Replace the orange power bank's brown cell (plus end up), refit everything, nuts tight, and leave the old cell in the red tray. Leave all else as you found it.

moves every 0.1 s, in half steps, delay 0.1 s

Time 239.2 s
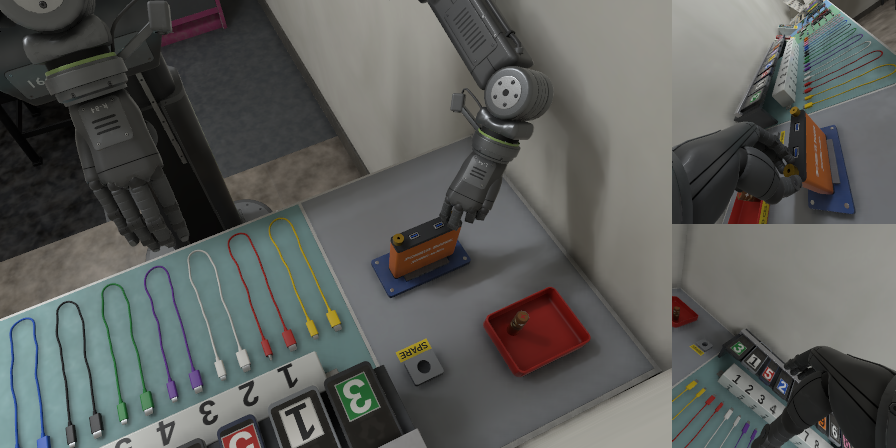C558 R450597323500600500539500408081t513490603i518589604m503590605r489590602l476588586e367532336 L537659354501600501550499586014t516475604i520447606m505450605r492466549l482466544e518597436

L494496501497378499500t498502500m501494500r500501503l500501504
L493496499496380500500r500500505l500500503
L494496496494384501500t498498501i500503500m500501501l501501505
L496496497493412499500t499496501i500506500m500504501r500500503
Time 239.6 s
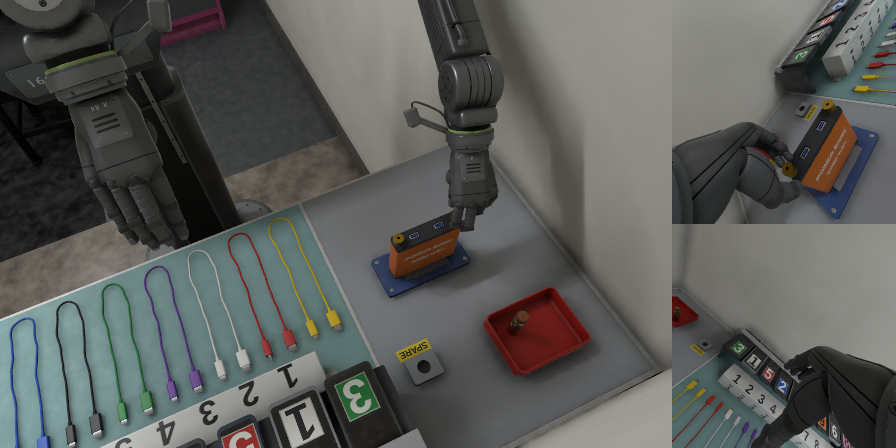C558 R450597323500600500539500408081t513490603i518589604m503590605r489590602l476588586e367533336 L537659354501600503484497599024t514479604i520442606m506442605r492467552l482467547e517593445

L498496496495448498500t499496500m500505500
L499496498t500495500i500506500m500506500
L500498500499492498500t500495500i500506500m500506500
L498498501i500506500m500506500
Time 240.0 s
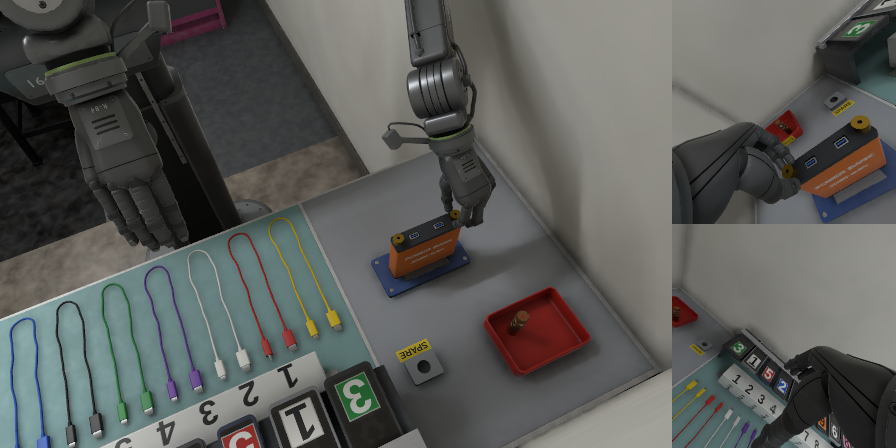C558 R450597323500600500539500408081t513490603i518589604m503590605r489590602l476588586e367533336 L537659354500600501449499586015t513475605i520448606m506447605r492467555l483468550e517593445

Lt500500499i500501500m500506500
Lt500496499i499504499m500502499
Lt501489496i498507497m499505497r500499499l500499499
Lt501484495i498509497m499506496r500500497l500500498
L496498502500502500500
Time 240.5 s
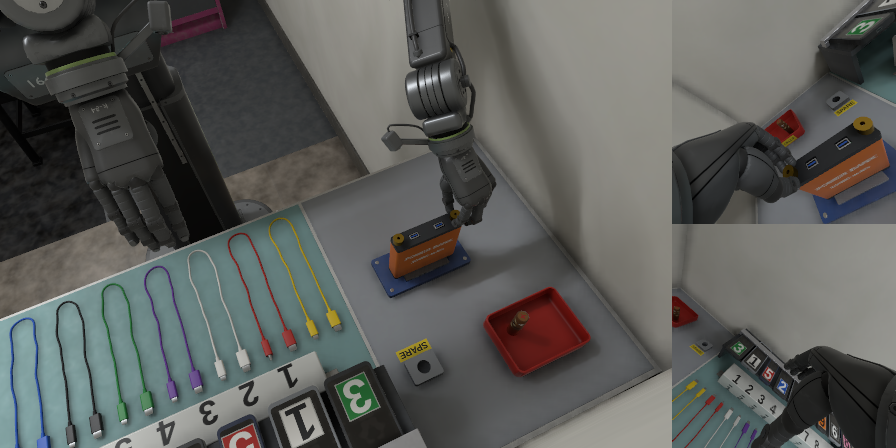C558 R450597323500600500539500408081t513490603i518589604m503590605r489590602l476588586e367533336 L537659353500600501448500585010t513474605i520451606m506451606r492466555l483468550e517593445

L496498502500530500500t502486496l501500498
L497498504501568502500r500500498l501500498
L499498503501598502500t502487496r500500498
L500498500500612500500t501487496i498509497m500508497r500500498l500500498
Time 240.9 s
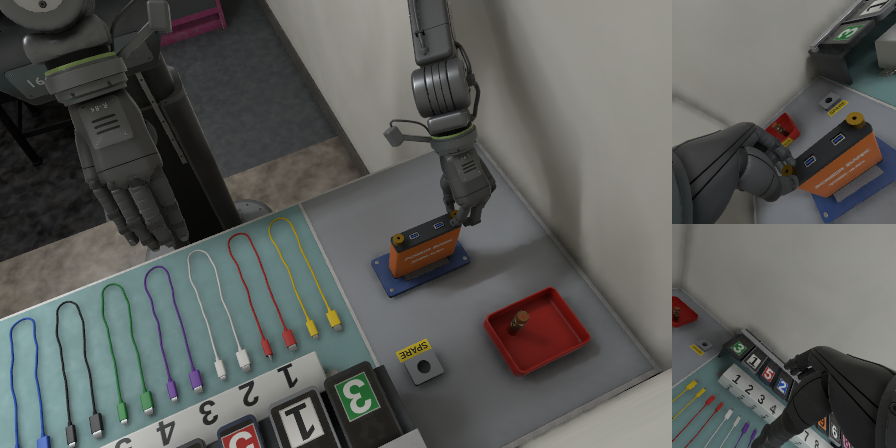C558 R450597323500600500539500408081t513490603i518589604m503590605r489590602l476588586e367532336 L537659354500600501461499592008t513472604i520451606m505450605r492467552l483467547e517593446

L500498500497618499500t499486495i498511495m500508496r500500498l500500498
L497498499496626500500t497484494i498513495r500500498e508522440
L496496500496628502500t495484494i498512495m500506497r500500498l500500498
L493496499496596502500t492485494m500505498r499499498
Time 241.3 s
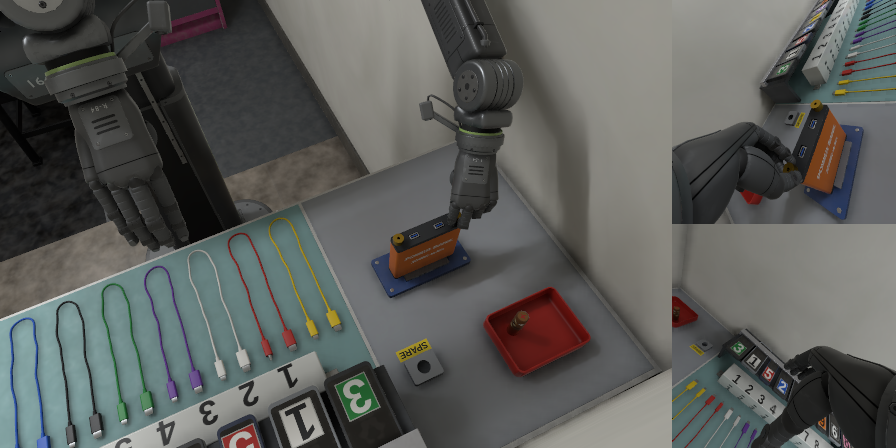C558 R450597323500600500539500408081t513490603i518589604m503590605r489590602l476588586e367532336 L537659354501600502524498597006t519470604i521449606m505453604r492467550l483467545e517595441

L494496501496556502500i496513495l500499499
Lt489486494m500506497
hold
hold
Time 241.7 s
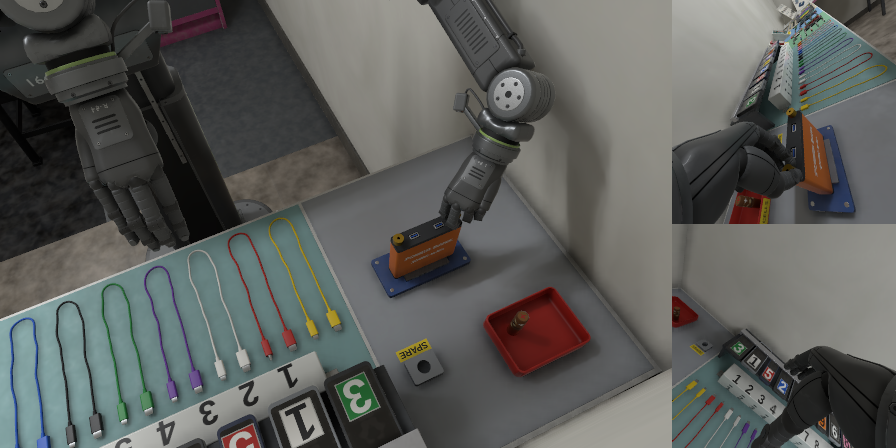C558 R450597323500600500539500408081t513490603i518589604m503590605r489590602l476588586e367532336 L537659354500600500561500579004t520469604i520452605m504453605r491466548l482467544e518597433

Lt487486494m501506497r500499499l500499499
Lt493493498i499506498m500503499r500499500
L498494501t500499500i500499500m499500500r500501500l500501500
Lt500501500m500499500r500501500l500501501
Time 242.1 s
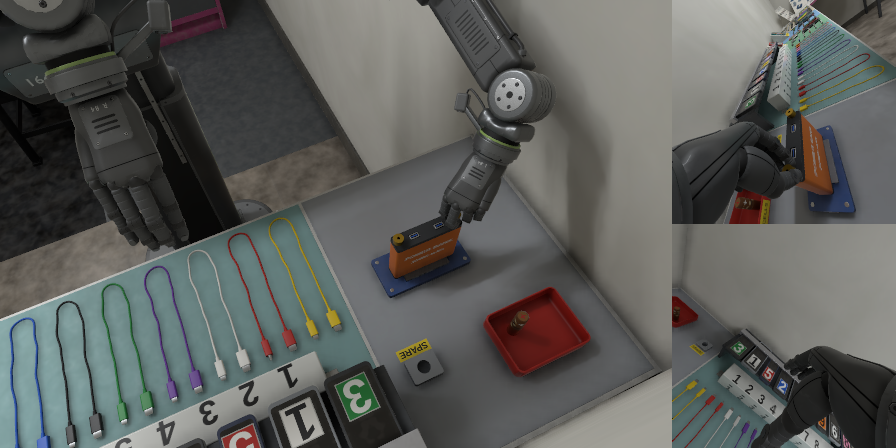C558 R450597323500600500539500408081t513490603i518589604m503590605r489590602l476588586e367532336 L537659354500600500562500578005t520470604i519452605m504452605r492465547l482466543e518597433

Lt500501500i500498500m500498500
Lt499502500i500499500m500498500
Lt499503500i500498500m500497500
Lt496510500i500491499m500490500r500500502l501500501
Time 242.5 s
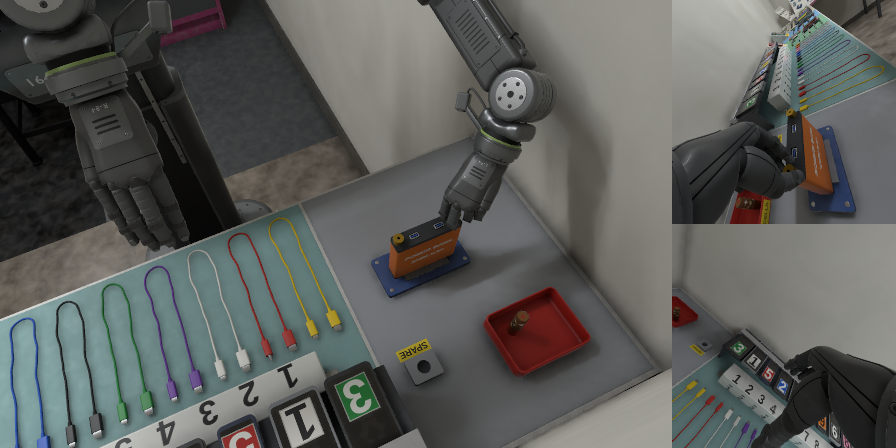C558 R450597323500600500539500408081t513490603i518589604m503590605r489590602l476588586e367532336 L537659354500600500562500578010t521472604i520449606m504450605r492466548l482467544e518597433

Lt493511500m501491500r500499504
Lt494507500i500494500r500500504l501500504
Lt495502500m501498500
L496494502t498501500i500498500m501497500r500500502
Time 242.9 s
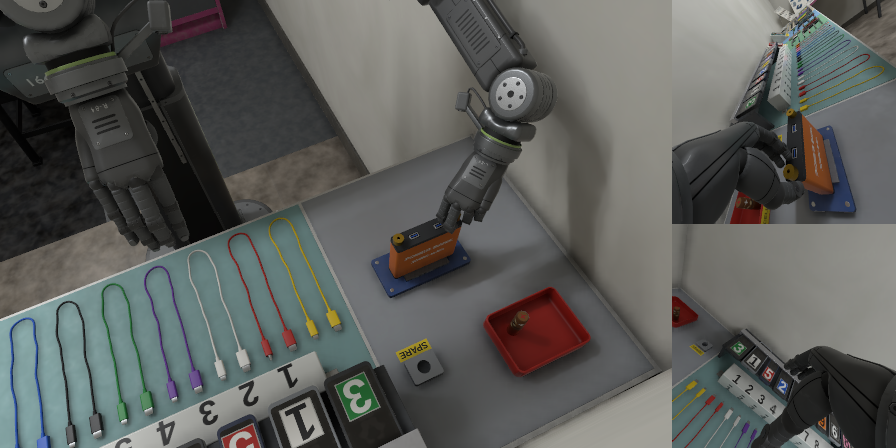C558 R450597323500600500539500408081t513490603i518589604m503590605r489590602l476588586e367532336 L537659354500600500562500578028t515481604i520441605m504441605r492466551l482467546e518597433

L496478502t499507500i500492500m501492500r500500502
L496458502t499513500i500487500m500487500l500500501
L492444506500498500500t499517500i500483500m500483500r500500502l500500501
L488440511500492500500t500518500i500482500m500482500l500500501
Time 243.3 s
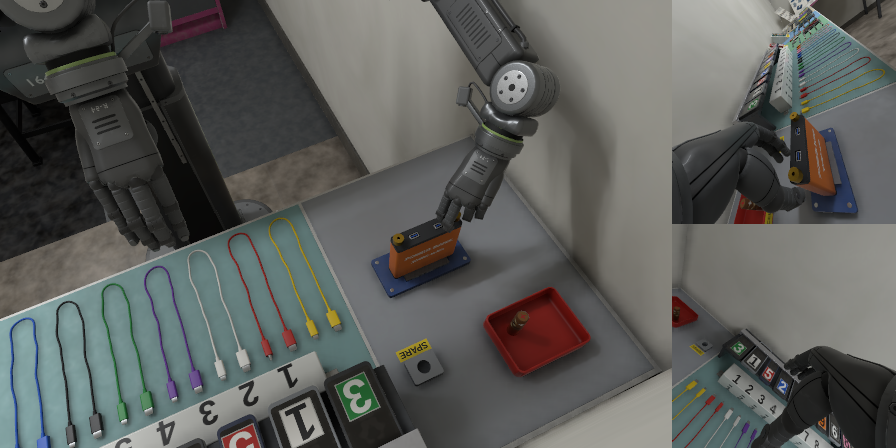C558 R450597323500600500539500408081t513490603i518589604m503590605r489590602l476588586e367532336 L537655354500600500562500578045t513489604i520431606m505432605r492466554l482467548e518597433

L482446518500480500500t500518499i500485499m500482500r500500502l500500501
L477454525500470500500t500513499i500490499
L470460533500462500500i500494499m500493500l500500501
L467462537500458500500
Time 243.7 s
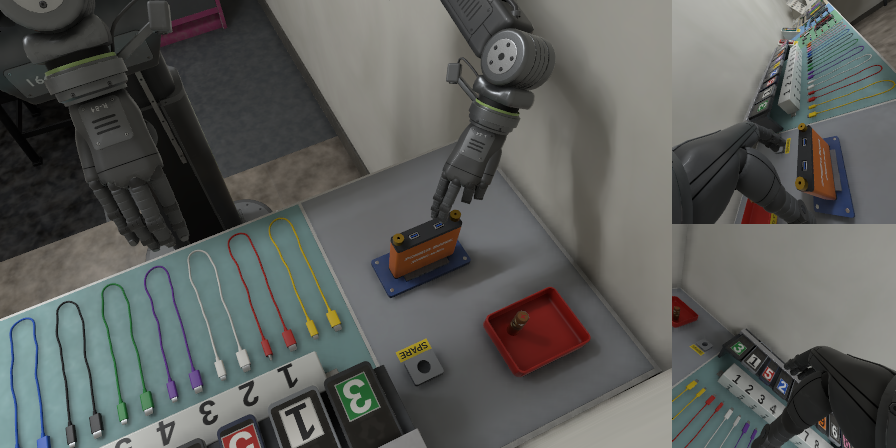C558 R450597323500600500539500408081t513490603i518589604m503590605r489590602l476588586e367532336 L534647357501600500553499585081t512509604i520413605m505412605r492466555l482467549e518593440

L464464539500456500500
L463464537500454500500
L461462538500454500500
L461462538498456501500
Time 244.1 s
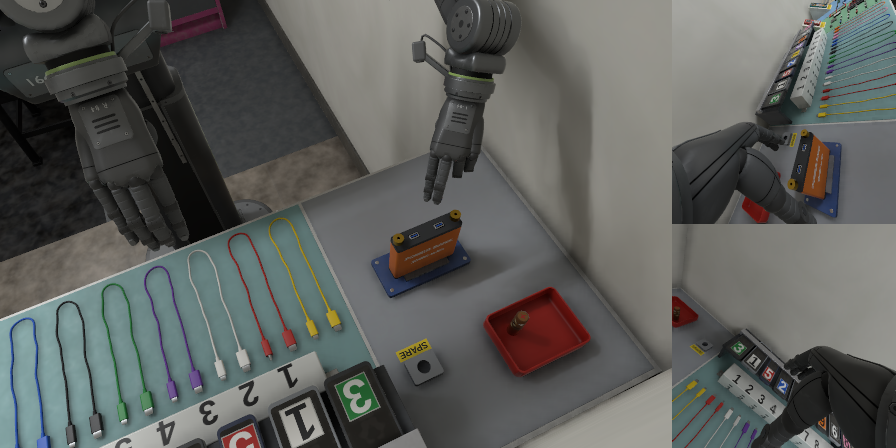C558 R450597323500600500539500408081t513490603i518589604m503590605r489590602l476588586e367532336 L529641363501600501529499596081t512510603i520411604m505410606r492466556l482467550e515587452

L464464536498458501500e474480560
L470468533499462503500e475484548
L478478523499474503500
hold
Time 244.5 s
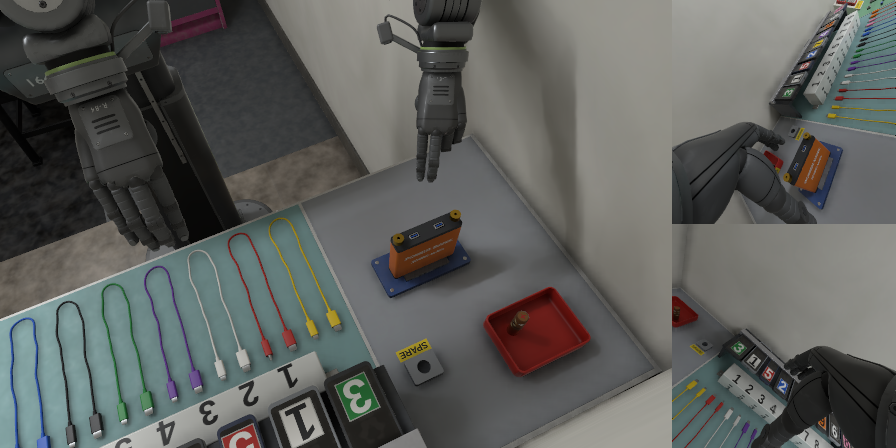C558 R450597323500600500539500408081t513490603i518589604m503590605r489590602l476588586e367532336 L524635368501600500506500600081t512510603i520411604m505410606r492466556l482467550e511583462

hold
hold
hold
hold
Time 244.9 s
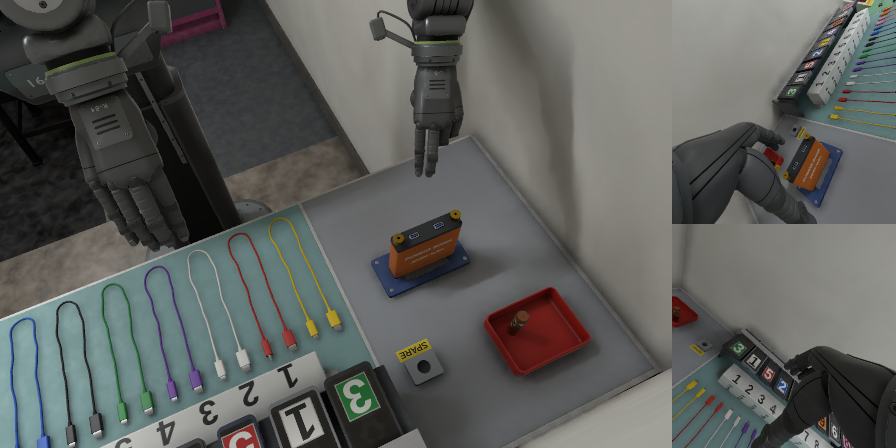C558 R450597323500600500539500408081t513490603i518589604m503590605r489590602l476588586e367533336 L523635369500600500502500600081t512510603i520411604m505410606r492466556l482467550e509582464

hold
hold
hold
hold
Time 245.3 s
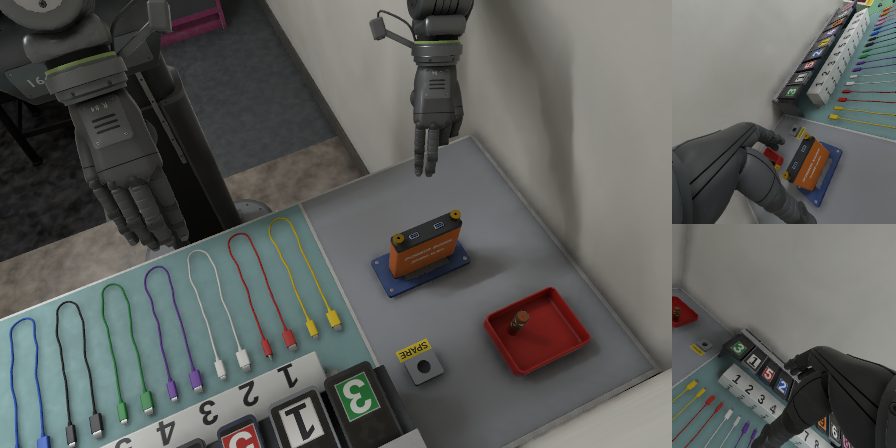C558 R450597323500600500539500408081t513490603i518589604m503590605r489590602l476588586e367533336 L523635369500600500503500600081t512510603i520411604m505410606r492466556l482467550e509582464

hold
hold
hold
hold
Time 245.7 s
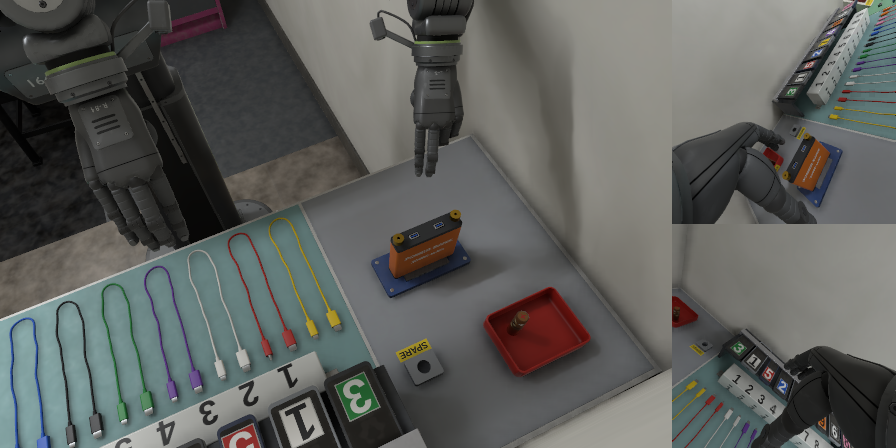C558 R450597323500600500539500408081t513490603i518589604m503590605r489590602l476588586e367533336 L523635369500600500503500600081t512510603i520411604m505410606r492466556l482467550e509582464

done
